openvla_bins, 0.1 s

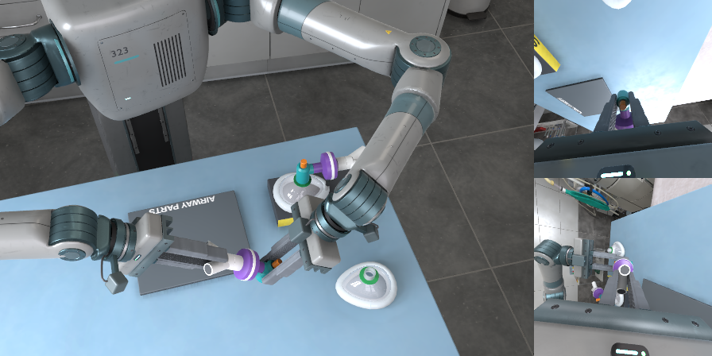R -91 144 1083, 81 23 54, -57 55 61, 21. L 3 174 1152, -57 55 61, 16 81 -57, 26. Camera 1145, 0 -58 -82

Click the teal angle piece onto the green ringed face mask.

127 128 128 128 128 128 0 128 128 128 128 128 128 0
